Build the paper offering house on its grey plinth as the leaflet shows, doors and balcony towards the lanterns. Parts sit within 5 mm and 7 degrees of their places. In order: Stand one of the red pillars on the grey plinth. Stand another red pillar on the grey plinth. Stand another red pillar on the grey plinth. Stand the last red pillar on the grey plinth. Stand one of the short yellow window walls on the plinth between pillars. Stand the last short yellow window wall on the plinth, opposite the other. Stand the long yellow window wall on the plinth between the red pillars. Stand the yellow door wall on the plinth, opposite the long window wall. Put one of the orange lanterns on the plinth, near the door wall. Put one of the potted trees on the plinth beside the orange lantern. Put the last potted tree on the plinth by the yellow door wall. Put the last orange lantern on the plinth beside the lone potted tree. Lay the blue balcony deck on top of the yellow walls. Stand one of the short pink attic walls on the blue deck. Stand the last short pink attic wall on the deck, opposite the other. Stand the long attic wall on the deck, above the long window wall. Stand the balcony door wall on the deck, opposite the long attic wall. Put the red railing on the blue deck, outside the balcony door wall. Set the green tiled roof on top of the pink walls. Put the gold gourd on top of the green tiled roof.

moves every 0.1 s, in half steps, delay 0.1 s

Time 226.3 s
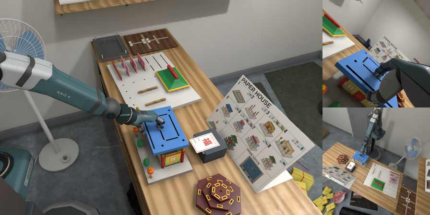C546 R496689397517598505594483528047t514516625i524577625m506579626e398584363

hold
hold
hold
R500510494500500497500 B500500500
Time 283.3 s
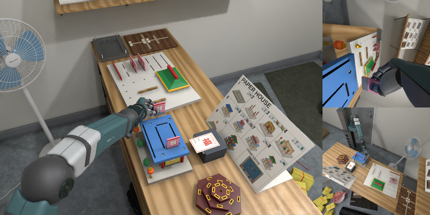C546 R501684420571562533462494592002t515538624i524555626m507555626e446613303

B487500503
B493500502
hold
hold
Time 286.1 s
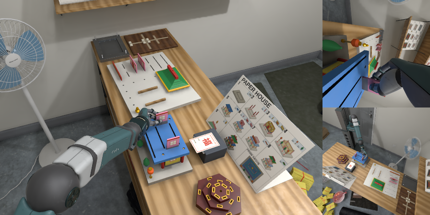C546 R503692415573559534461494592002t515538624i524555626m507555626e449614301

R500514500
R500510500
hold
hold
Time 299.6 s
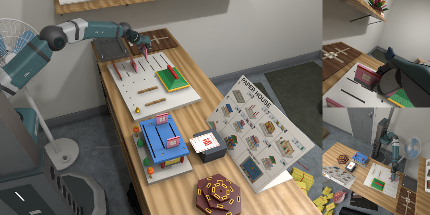C546 R483683546491594534594497533003t515538624i524555625m507556625e399616456

R526430429500510500500
R523442438499508501500
R519456451499506501500
R511474469500504500500
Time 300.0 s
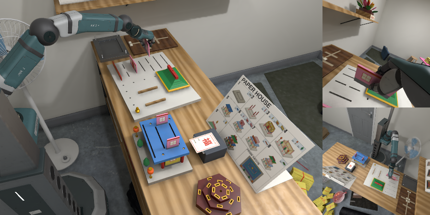C546 R488671533493594534596498527003t515538624i524555625m507556625e398606448

R506488486500502500500
hold
hold
hold
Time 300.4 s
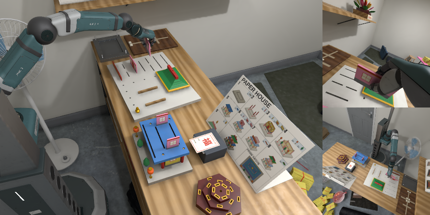C546 R488669531493594534597497526003t515538624i524555625m507556625e398605447

R500500500
hold
R499500501
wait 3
B498500501
B493500501
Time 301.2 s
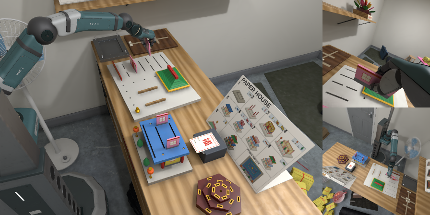C546 R488669531493594534597498526003t515538624i524555625m507556625e398605447

B484500501
B475500501
B467500502
B460500502
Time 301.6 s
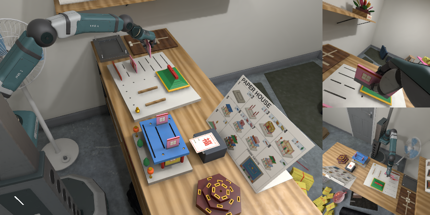C546 R490669524493594534597498526003t515538624i524555625m507556625e400605438

B453500503
B447500503
B441500503
B436500504
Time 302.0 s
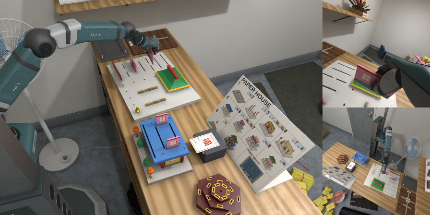C546 R494669505493594534596498527003t515538624i524555625m507556625e405605417

B433500504
B431500504
B429500504
B428500505
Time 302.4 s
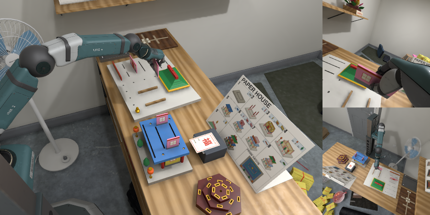C546 R500669478492594534596498528003t515538624i524555625m507556625e412605389

B428499505
B431499504
R500500503 B434500502
B437500501
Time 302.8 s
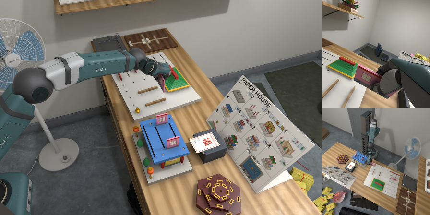C546 R506669451492594534596497529003t515538624i524555625m507556625e420605361

B441500503
B447500504
B453500503
B460500503
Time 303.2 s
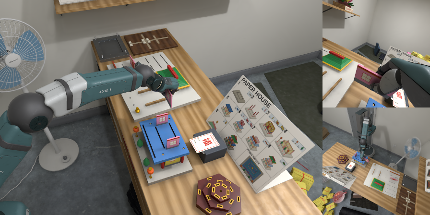C546 R513669429492594534595497530003t515538624i524555625m507556625e426605339

B468500502
B476500501
B484500501
B492500500
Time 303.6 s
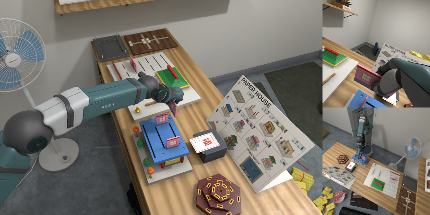C546 R516669417492594534595497530003t515538624i524555625m507556625e429605329

hold
hold
hold
hold
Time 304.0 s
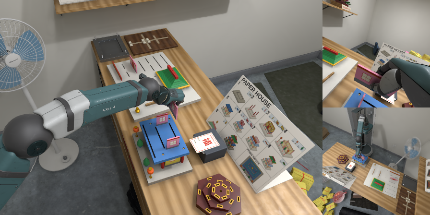C546 R516669416492594534595498530003t515538624i524555625m507556625e429605328

R504490484499502501500
R509488469497502500500
R514512449496504501500
R517546438494506503500
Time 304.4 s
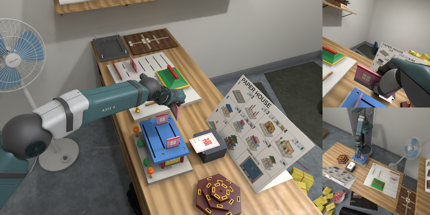C546 R517668412492594533596498529003t515538624i524555625m507556625e429603325

R516578451494504503500
R510592470
R504580487
R503558494500500500500
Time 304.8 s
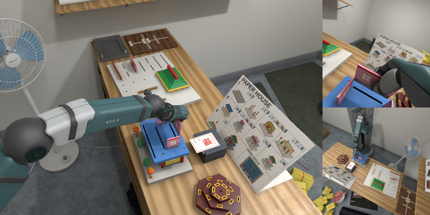C546 R520685403491595530596500527003t515538624i524555625m507556625e432606325

R500530497
hold
hold
hold
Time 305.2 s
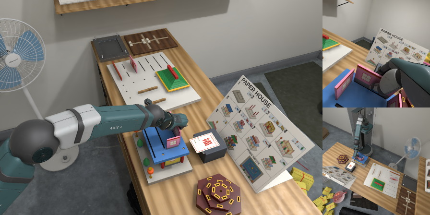C546 R520690402491595530596500527003t515538624i524555625m507556625e433607325

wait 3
R500502500
R500508500
R500514500
hold
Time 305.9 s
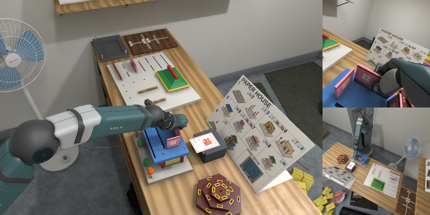C546 R520692402491595530596500527003t515538624i524555625m507556625e434608326

hold
hold
R500508500
R500516500
hold
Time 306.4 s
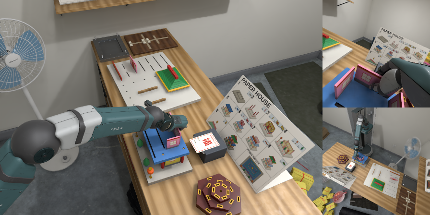C546 R520693402491595530596500527003t515538624i524555625m507556625e434608326

R500504500
hold
hold
Rt501501500i500499500
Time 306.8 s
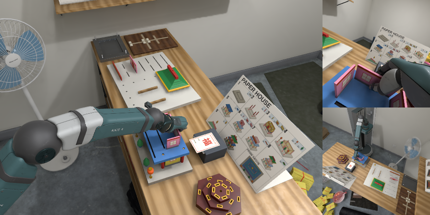C546 R520694402491595530596500527003t515538624i524555625m507556625e434609326

Rt500501500i500499500
Rt500499500i500501500m500501500
Rt500497500i500504500m500504500
Rt500495500i500506500m500506500
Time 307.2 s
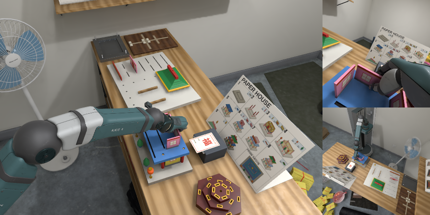C546 R520694402491595530596500527004t515537625i524556626m507557625e434609326

Rt500494500i500506500
hold
hold
R500496500
